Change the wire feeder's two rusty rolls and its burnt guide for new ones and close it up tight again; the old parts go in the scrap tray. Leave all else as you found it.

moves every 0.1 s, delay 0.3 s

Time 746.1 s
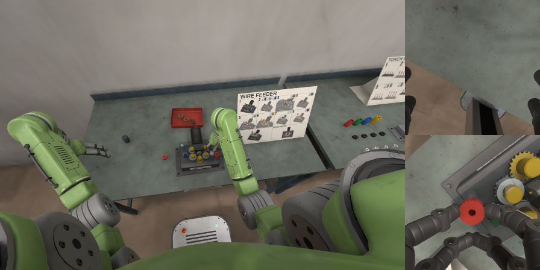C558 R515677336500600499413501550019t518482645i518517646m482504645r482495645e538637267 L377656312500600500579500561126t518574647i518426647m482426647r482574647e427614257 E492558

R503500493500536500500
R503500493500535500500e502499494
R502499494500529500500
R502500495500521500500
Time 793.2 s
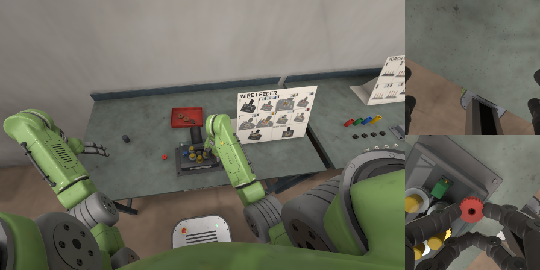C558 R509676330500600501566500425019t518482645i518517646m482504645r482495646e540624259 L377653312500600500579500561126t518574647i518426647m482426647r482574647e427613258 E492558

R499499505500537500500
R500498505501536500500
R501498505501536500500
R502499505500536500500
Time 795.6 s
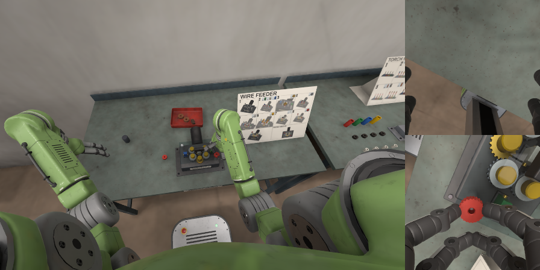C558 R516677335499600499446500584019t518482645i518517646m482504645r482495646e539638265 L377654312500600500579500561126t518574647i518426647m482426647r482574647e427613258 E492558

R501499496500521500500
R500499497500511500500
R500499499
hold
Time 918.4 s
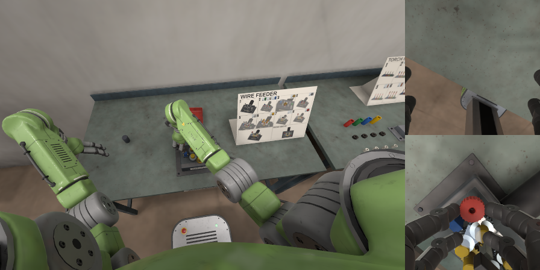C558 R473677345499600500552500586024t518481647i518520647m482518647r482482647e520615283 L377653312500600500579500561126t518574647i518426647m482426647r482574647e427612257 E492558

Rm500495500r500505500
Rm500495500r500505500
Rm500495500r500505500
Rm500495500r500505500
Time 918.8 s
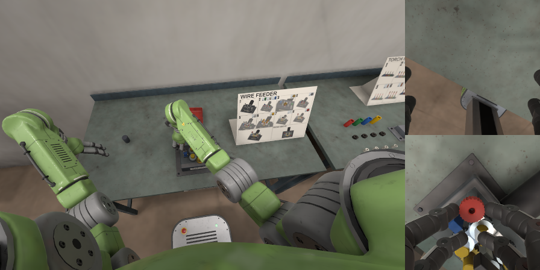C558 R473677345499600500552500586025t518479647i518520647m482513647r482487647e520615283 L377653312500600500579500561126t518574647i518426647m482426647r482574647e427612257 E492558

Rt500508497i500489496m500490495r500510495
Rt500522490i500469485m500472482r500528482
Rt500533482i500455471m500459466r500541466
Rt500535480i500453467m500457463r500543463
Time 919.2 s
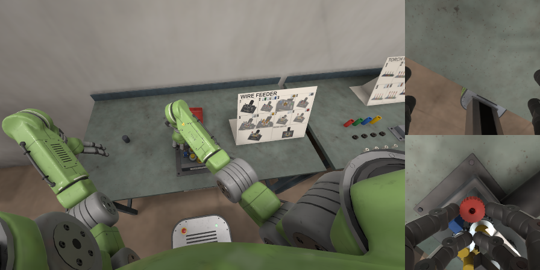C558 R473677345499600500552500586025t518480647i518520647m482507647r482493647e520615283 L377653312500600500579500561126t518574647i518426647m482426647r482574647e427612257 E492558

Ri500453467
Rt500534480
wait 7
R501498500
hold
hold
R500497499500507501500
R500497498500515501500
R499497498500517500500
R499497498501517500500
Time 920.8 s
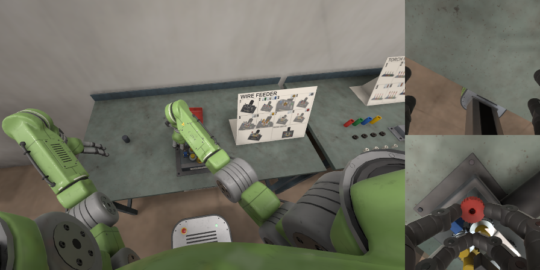C558 R473677345499600500552500586019t518483646i518518646m482504645r482496645e520615283 L377653312500600500579500561126t518574647i518426647m482426647r482574647e427612257 E492558

R499497498501518501500
R499498498501518501500
R499497498500517500500
R499497498500517500500
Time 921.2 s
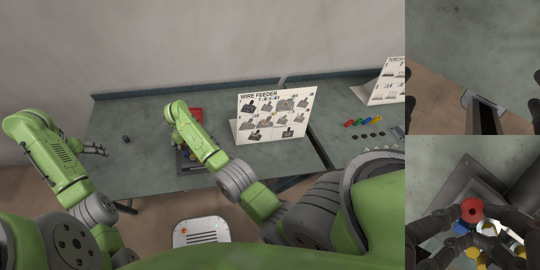C558 R472677344499600500570500571019t518483646i518518646m482504645r482496645e520615282 L377653312500600500579500561126t518574647i518426647m482426647r482574647e427612257 E492558

R499498498500517500500
R499498498501517500500
R498498498501518500500
R498498498501518501500
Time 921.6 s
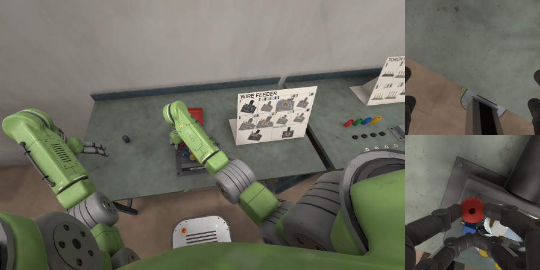C558 R471677343499600500586500550019t518483646i518518646m482504645r482496645e519617282 L377653312500600500579500561126t518574647i518426647m482426647r482574647e427612257 E492558

R498498499500517501500
R498498499500517500500
R498498499500517500500
R498498500501517500500
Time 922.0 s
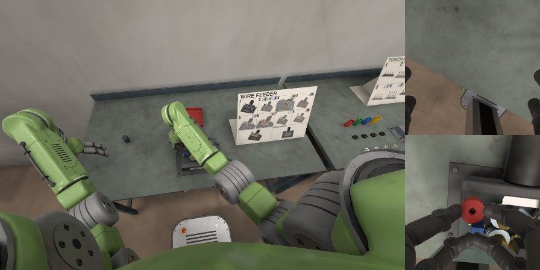C558 R470677343499600501597500526019t518483646i518518646m482504645r482496645e519618282 L377653312500600500579500561126t518574647i518426647m482426647r482574647e427612257 E492558

R498498500501517500500
R498498500501517500500
R499498500500517500500
R499498500500517500500
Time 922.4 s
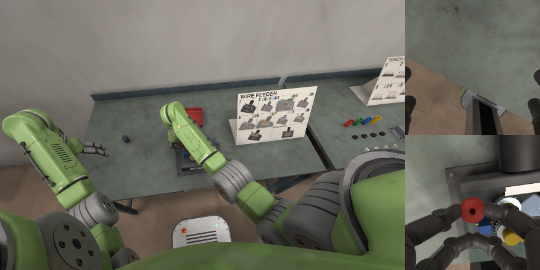C558 R469677343500600501600500500019t518483646i518518646m482504645r482496645e518618283 L377653312500600500579500561126t518574647i518426647m482426647r482574647e427612257 E492558

R499498500500517500500
R499498500501517500500
R499498500501517500500
R499498500501517500500
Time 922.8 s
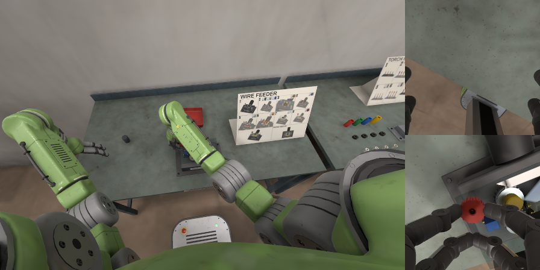C558 R468677343500600501597500474019t518483646i518518646m482504645r482496645e517619283 L377653312500600500579500561126t518574647i518426647m482426647r482574647e427612257 E492558

R499497501500517501500
R499497501500517500500
R499497501500517500500
R499498501501518500500
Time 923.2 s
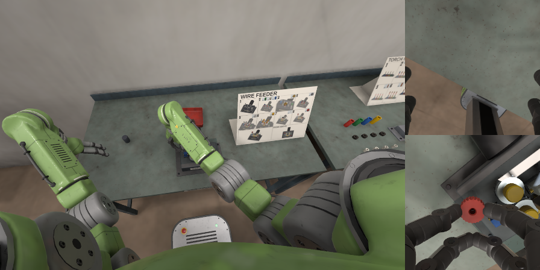C558 R467677343501600501587500450019t518483646i518518646m482504645r482496645e516620284 L377653312500600500579500561126t518574647i518426647m482426647r482574647e428612257 E492558

R499498501501518500500
R499498501500517500500
R499498501500517500500
R499498501500517500500
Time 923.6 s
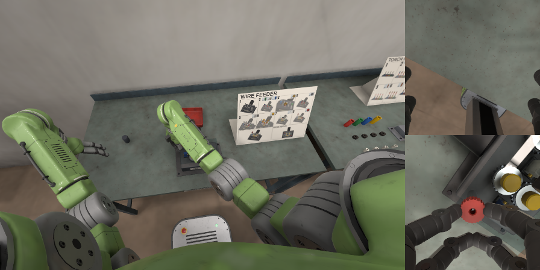C558 R466677344500600501571500429019t518483646i518518646m482504645r482496645e516621285 L377653312500600500579500561126t518574647i518426647m482426647r482574647e428612257 E492558

R499498501501517500500
R500498501501517500500
R500497501500517500500
R500497501500517500500
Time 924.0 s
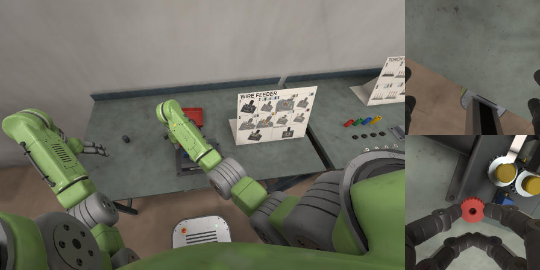C558 R465677345501600500550500413019t518483646i518518646m482504645r482496645e515621286 L377653312500600500579500561126t518574647i518426647m482426647r482574647e427612257 E492558

R500498501500517500500
R500498502500517500500
R500498502500517500500
R500498502500517500500
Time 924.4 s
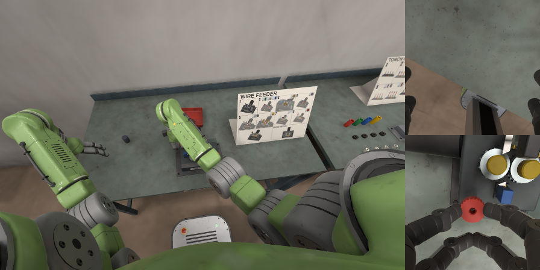C558 R465677346501600501526500403019t518483646i518518646m482504645r482496645e514621286 L377653312500600500579500561126t518574647i518426647m482426647r482574647e427612257 E492558

R500498502500517500500
R501498502500517499500
R501498502500518499500
R501498502501518500500
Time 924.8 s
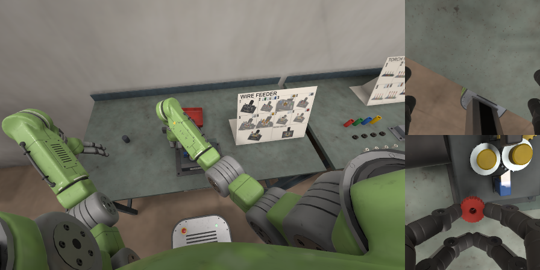C558 R465677347501600500501500400019t518483646i518518646m482504645r482496645e513622288 L377653312500600500579500561126t518574647i518426647m482426647r482574647e427612257 E492558

R501498502501517500500
R501498501500517500500
R501498502500517500500
R501498502500517500500
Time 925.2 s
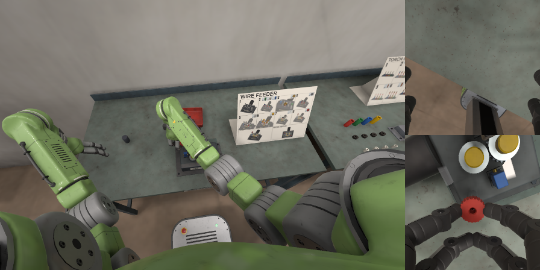C558 R465677348501600500474500403019t518483646i518518646m482504645r482496645e513622289 L377653312500600500579500561126t518574647i518426647m482426647r482574647e427612257 E492558

R502498502500517500500
R502498502500517500500
R502498501500517500500
R502498501500517500500
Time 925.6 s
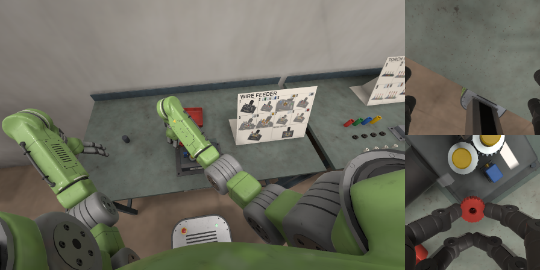C558 R465677349502600500450500413019t518483646i518518646m482504645r482496645e513623290 L377653312500600500579500561126t518574647i518426647m482426647r482574647e427612257 E492558

R502498501500517500500
R502498501500517500500
R502498501500517500500
R502497501500518500500
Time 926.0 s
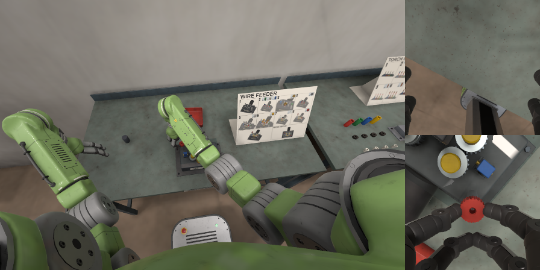C558 R466677350501600499430500429019t518483646i518518645m482504645r482496645e513623290 L377653312500600500579500561126t518574647i518426647m482426647r482574647e427612257 E492558

R503497501500518500500
R502498500500517500500
R502498500500517500500
R502497500500517500500
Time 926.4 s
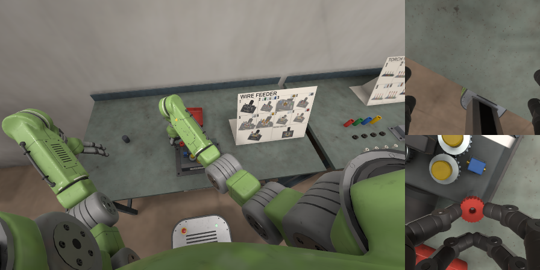C558 R467677351501600499414501450019t518483646i518518646m482504645r482496645e513624291 L377653312500600500579500561126t518574647i518426647m482426647r482574647e427612257 E492558

R502497500500517500500
R503497500500517500500
R503497500500518500500
R503497500500518500500
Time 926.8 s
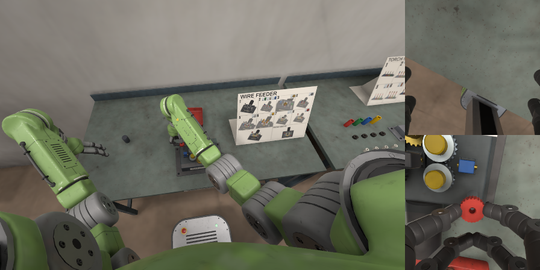C558 R468677351501600499404501474019t518483646i518518645m482504645r482496645e514625291 L377653312500600500579500561126t518574647i518426647m482426647r482574647e427612257 E492558

R503497500500517500500
R502496500501517501500
R502496499501517501500
R502497499500517500500
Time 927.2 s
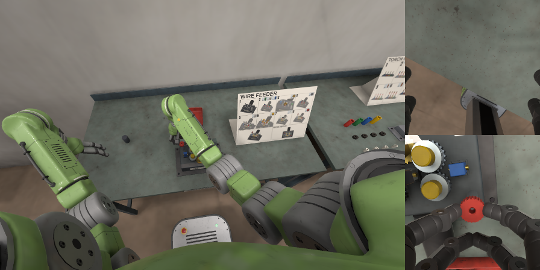C558 R469677351501600498400501500019t518483646i518518645m482504645r482496645e515625290 L377653312500600500579500561126t518574647i518426647m482426647r482574647e427612257 E492558

R503497499499518500500
R503497499500518500500
R502497499500517500500
R503497499500517501500
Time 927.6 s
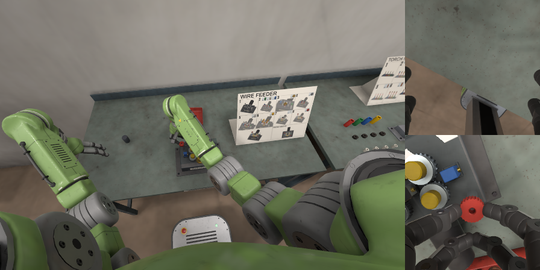C558 R470677351501600499403501525019t518483646i518517645m482504645r482496645e515627290 L377653312500600500579500561126t518574647i518426647m482426647r482574647e427612257 E492558

R503497499500518501500
R503497498500517500500
R502497499500513500500
R502497499500508500500
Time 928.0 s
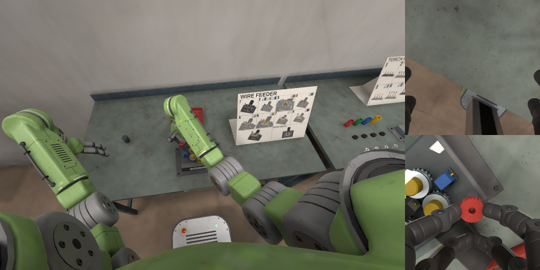C558 R471677351500600499413501549019t518483646i518517645m482504645r482496645e516628290 L377653312500600500579500561126t518574647i518426647m482426647r482574647e427612257 E492558

R502497499500506501500i499454468
R501498499500506501500i499453468
R501497499500506500500i499453468
R501497499500506500500i499454468
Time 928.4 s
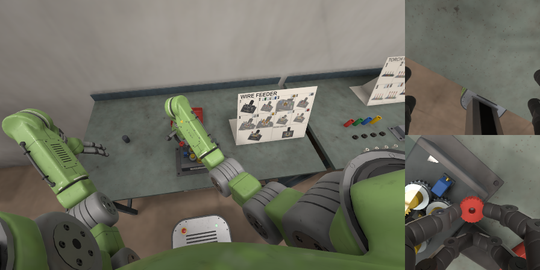C558 R472677350500600499424501565019t518483646i518518645m482504645r482496645e517628289 L377653312500600500579500561126t518574647i518426647m482426647r482574647e427612257 E492558

R502498499500510501500i499453468
R502498499500515501500i499453468
R502497498500518500500i499453468
R503497498500517500500i499454468
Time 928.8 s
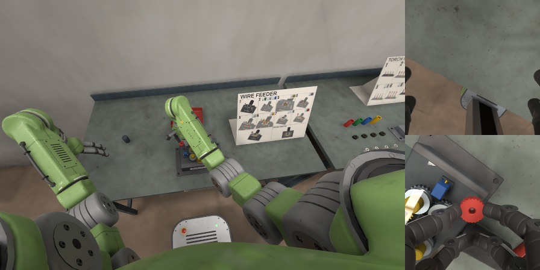C558 R472677350500600499430501572019t518483646i518518646m482504645r482496645e517629289 L377653312500600500579500561126t518574647i518426647m482426647r482574647e427612257 E492558

R502497499500510500500i499453468
Ri499453468
Ri499454468
Ri499454468
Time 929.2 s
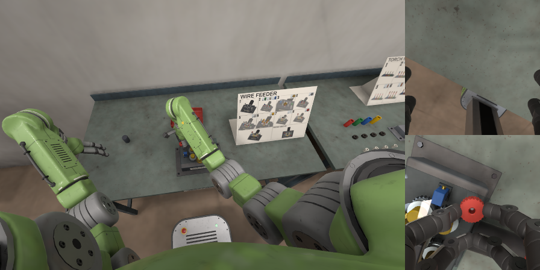C558 R473677349499600499449501586019t518483646i518518646m482504645r482496645e517630288 L377653312500600500579500561126t518574647i518426647m482426647r482574647e427612257 E492558

R501499499i498453468
Ri498453468
Ri498453468
Ri498453468
Ri498453468
R502498499500501500500i498453468
R502497499500503500500i498453468
R502497499500505500500i498453467
R502497499500505500500i498453467
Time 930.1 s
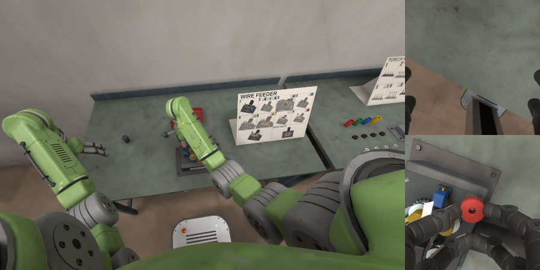C558 R473677349500600499451501587019t518483646i518518646m482504645r482496645e517630288 L377653312500600500579500561126t518574647i518426647m482426647r482574647e427612257 E492558

R502497499500505500500i498453467
R501497499500505501500i498453467
R501497499500505501500i498453467
R501497499500505500500t501534479i498453467
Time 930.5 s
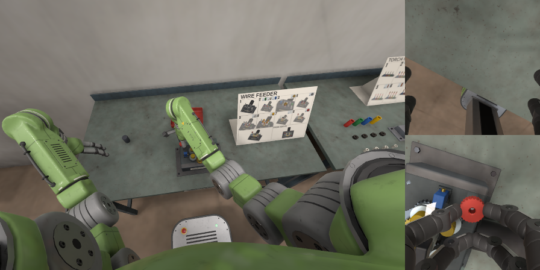C558 R474677349500600499456501590019t518483646i518518646m482504645r482496645e518630288 L377653312500600500579500561126t518574647i518426647m482426647r482574647e428612257 E492558

R501497499500505500500i498453467
R501497499500505501500i498453468
R501497499500505501500i498453468
R502497499500505500500i498453468
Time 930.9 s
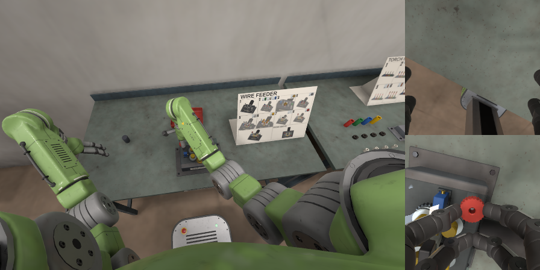C558 R473677348500600499462501593019t518483646i518518646m482504645r482496645e518630288 L377653312500600500579500561126t518574647i518426647m482426647r482574647e427612257 E492558

R501497499500505500500i498453467
R501497499500505501500i498453467
R501497499500504501500i498453468
Ri498453467
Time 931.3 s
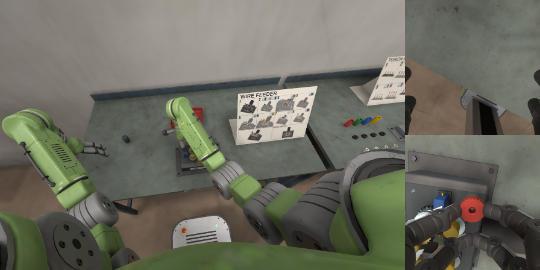C558 R473677348500600499469501595019t518483646i518518646m482504645r482496645e518630287 L377653312500600500579500561126t518574647i518426647m482426647r482574647e427612257 E492558

Ri498453467
Ri498453467
Ri498453467
Ri498453467
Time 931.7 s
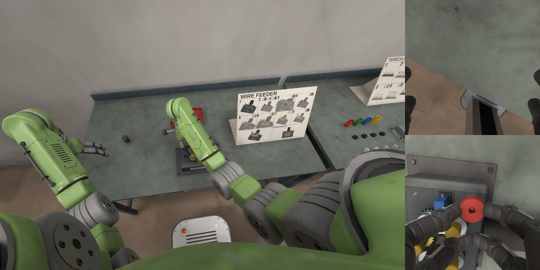C558 R473677348500600499473501596019t518483646i518518646m482504645r482496645e518631287 L377653312500600500579500561126t518574647i518426647m482426647r482574647e427612257 E492558

Ri498453467
Ri498453467
Ri498453467
Ri498453467
Ri498453467
R501497499500502500500i498453467
R502497499500504500500i498453467
R502497499500505501500i498453467
R502497499500505501500i498453467
R502497498500505501500i498453467
R501497498500505500500i498453467
R501497498500505500500t500534480i498453467
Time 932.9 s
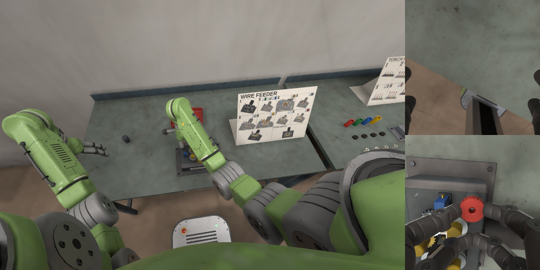C558 R474677348500600499477501597019t518483646i518518646m482504645r482496645e518631287 L377653312500600500579500561126t518574647i518426647m482426647r482574647e428612257 E492558

R501497498500505501500i498453467
R501497498500506501500i498453467
R501497498500505500500i498453467
R501497498500505500500i498453467
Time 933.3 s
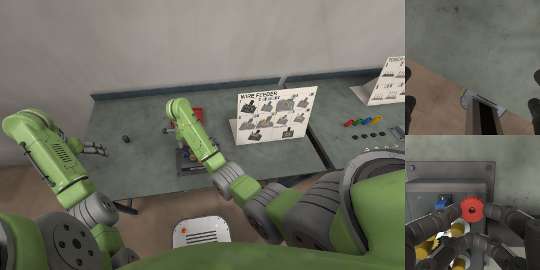C558 R474677347500600499483501599019t518483646i518518646m482504645r482496645e518631287 L377653312500600500579500561126t518574647i518426647m482426647r482574647e428612257 E492558

R501497498500505501500i498453467
R501497498500505501500i498453467
R501497498500505501500i498453467
R501497498500505500500i498453467
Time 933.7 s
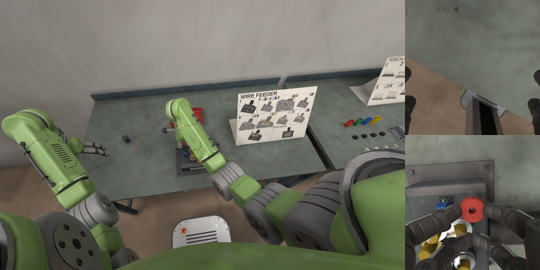C558 R474677347500600499491501600019t518483646i518518646m482504645r482496645e518631286 L377653312500600500579500561126t518574647i518426647m482426647r482574647e428612257 E492558

R502496498500505500500i498453467
R502497498500504501500i498453467
Rt501534480i498453467
Ri498453467
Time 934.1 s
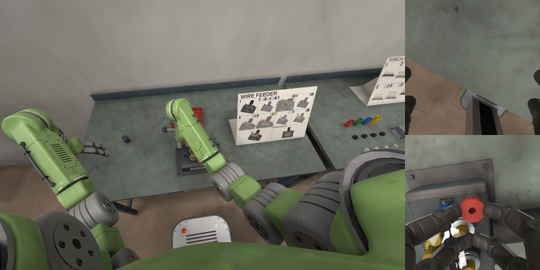C558 R474677346500600499498501600019t518483646i518518646m482504645r482496645e518631286 L377653312500600500579500561126t518574647i518426647m482426647r482574647e427612257 E492558

Ri498453467
Ri498453467
Ri498453467
Ri498453467
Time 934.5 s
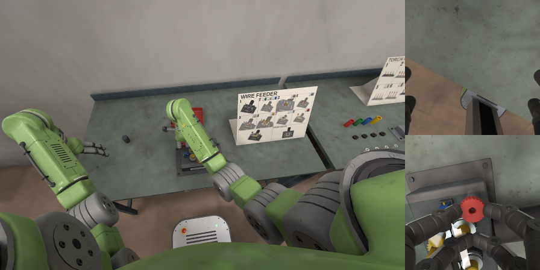C558 R474677346499600499501501600019t518483646i518518646m482504645r482496645e519632286 L377653312500600500579500561126t518574647i518426647m482426647r482574647e428612257 E492558

Ri498453467
Ri498453467
Ri498453467
Ri498453467
R501496498500502500500i498453467
R501497498500504500500i498453467
R501497498500505501500i498453467
R501497498500505501500i497453467
R501497498500505500500i497453467
R501497498500505500500i497453467
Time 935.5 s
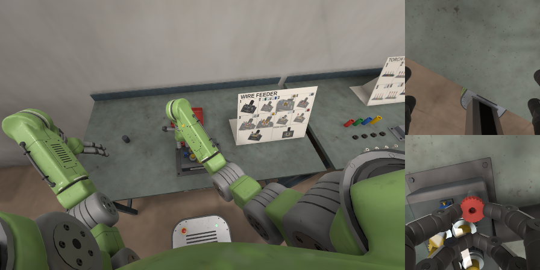C558 R474677346500600499503501600019t518483646i518518646m482504645r482496645e518632286 L377653312500600500579500561126t518574647i518426647m482426647r482574647e428612257 E492558

R501497498500505501500i497453467
R501497498500505501500i497453467
R501497498501505501500i497453467
R501497498501506500500i497453467
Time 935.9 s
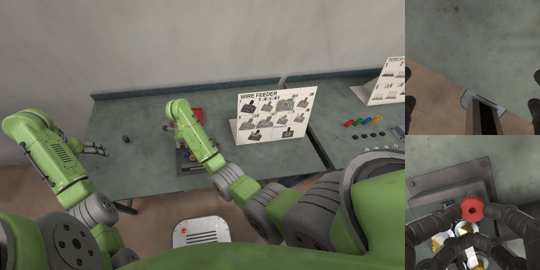C558 R474677346500600499510501600019t518483646i518518646m482504645r482496645e518632286 L377653312500600500579500561126t518574647i518426647m482426647r482574647e428612257 E492558

R501497499500504500500i497453467
Ri497453467
R501497499500501501500i497453467
Ri497453467
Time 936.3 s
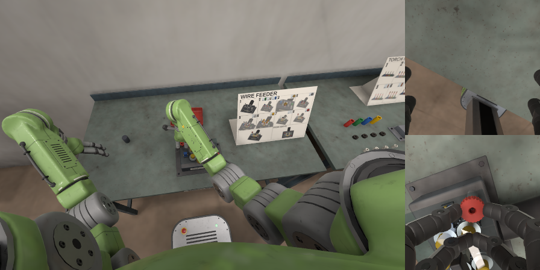C558 R473677346499600499517501599019t518483646i518518646m482504645r482496645e518632285 L377653312500600500579500561126t518574647i518426647m482426647r482574647e427612257 E492558

Ri497453467
Ri497453467
Ri497453467
Ri497453467
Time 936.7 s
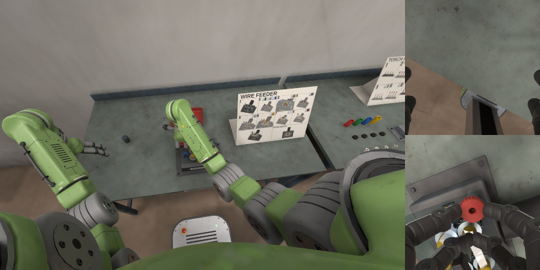C558 R473677346499600499518501598019t518483646i518518646m482504645r482496645e518632286 L377653312500600500579500561126t518574647i518426647m482426647r482574647e427612257 E492558

Ri497453467
Ri497453467
Ri497453467
R501499499500500500500i497453467 L501496499
Ri497453467
Ri497453467
Ri497453467
Rt501522490i498468484m500471481r500529481
Rt500504499i500494499m500494498r500506498
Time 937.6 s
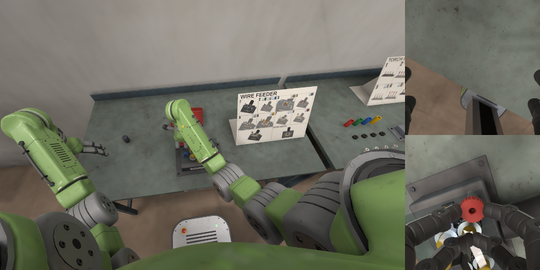C558 R473677346500600499518501598019t518483646i518518646m482504645r482496645e518632286 L377652312500600500579500561126t518574647i518426647m482426647r482574647e427612257 E492558

Rt500499500i500501500m500501500r500499500
Rt500499500i500501500
Rt500499499i500501499m500501499r500499499
Rt500498499i500501499m500501499r500499499
Rt500492500i500507500m500510500r500490500
Rt500491500i500510500m500517501r500483501
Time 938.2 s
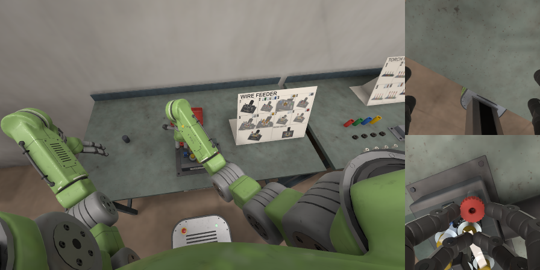C558 R473677346499600499518501598024t518480646i518520647m482507646r482493646e518632286 L377652312500600500579500561126t518574647i518426647m482426647r482574647e427612257 E492558

Rt501494501i500506501
Rt501499501i500501501m500510501r500490501
Rt500503500i500497500
Rt500503500
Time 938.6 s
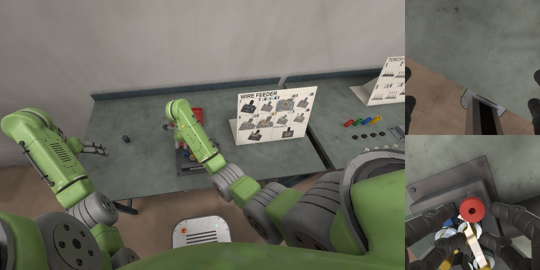C558 R473677346499600499518501598040t518472646i518528646m482518646r482482646e518632286 L377652312500600500579500561126t518574647i518426647m482426647r482574647e427612257 E492558

R501498499500498500500
R502497500500494501500m500501500r500499500
R502498501500487501500
R502499502500480500500
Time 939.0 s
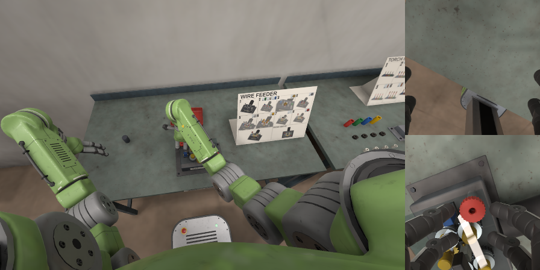C558 R473677346500600499518501598036t518474646i518526646m482525646r482475646e518632286 L377652312500600500579500561126t518574647i518426647m482426647r482574647e427612257 E492558

R501499503500476500500
R500499504500474500500
R500499504501474500500
R500499503501474500500
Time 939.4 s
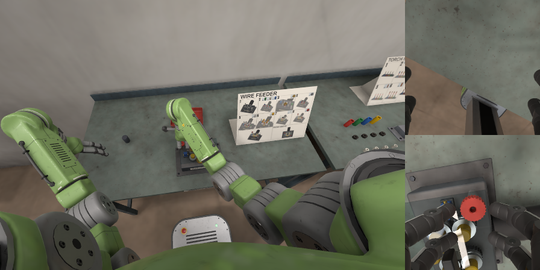C558 R474676347499600499495501600035t518474646i518526646m482526647r482475646e518632287 L377652312500600500579500561126t518574647i518426647m482426647r482574647e427612257 E492558

R500499502500476500500
R500499502500482500500
R501500501500488500500
R501500500500494500500
